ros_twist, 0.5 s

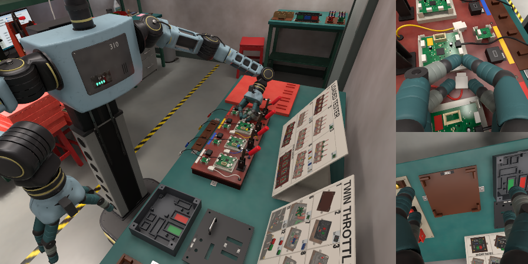R 418 -359 258, 0 0 -100, 0 100 0, 112, tips 19 -66 131, 19 66 131, -19 66 131, -19 -66 131. L 420 416 64, -5 -79 -62, -100 6 0, 0, tips 19 6 131, 19 -8 131, -19 -16 131, -19 16 131. Base. Camera 787 -400 707, -48 60 -64, 81 59 -5

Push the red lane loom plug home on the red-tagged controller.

right_twist: {linear: {x: 0.000, y: 0.000, z: 0.000}, angular: {x: 0.00, y: 0.00, z: 0.00}}
right_gripper: {position: 0.112}
right_thumb: {thumb_x: 0.000, thumb_y: 0.000, thumb_z: 0.000}
right_index: {index_x: 0.000, index_y: 0.000, index_z: 0.000}
right_middle: {middle_x: 0.000, middle_y: 0.000, middle_z: 0.000}
right_ring: {ring_x: 0.000, ring_y: 0.000, ring_z: 0.000}
left_twist: {linear: {x: 0.000, y: 0.000, z: 0.000}, angular: {x: 0.00, y: 0.00, z: 0.00}}
left_gripper: {position: 0.001}
left_thumb: {thumb_x: 0.000, thumb_y: -0.001, thumb_z: -0.003}
left_index: {index_x: 0.000, index_y: 0.003, index_z: -0.005}
left_middle: {middle_x: 0.000, middle_y: 0.009, middle_z: -0.005}
left_ring: {ring_x: 0.000, ring_y: -0.011, ring_z: -0.005}
cmd_vel: {linear: {x: 0.000, y: 0.000}, angular: {z: 0.000}}
